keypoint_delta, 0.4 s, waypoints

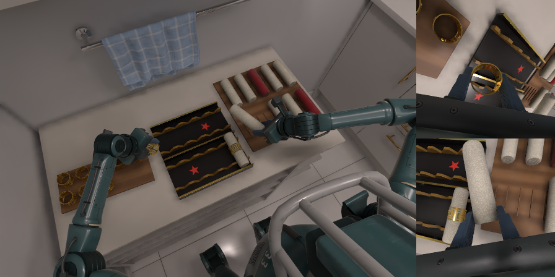R 188 769 420, -42 82 39, 69 0 73, 38. L -196 778 352, 31 88 37, 61 -48 63, 45. Base. Camera 893, 0 90 44, 100 0 0

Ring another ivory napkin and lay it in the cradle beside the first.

R448491486494499465455500465 L509509546563456477603461485 B500500500
